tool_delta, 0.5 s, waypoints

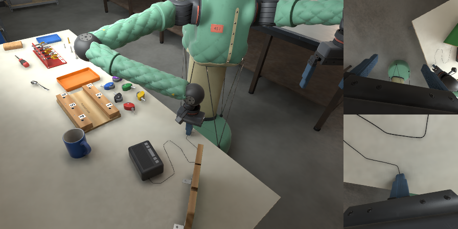R 106 732 720, 1 100 0, -91 0 41, 0. L 464 360 569, 0 100 0, -100 0 -2, 110. Camera 744, 3 66 75, 100 -4 0

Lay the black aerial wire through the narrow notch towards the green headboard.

R504499472 L500500500500500500500
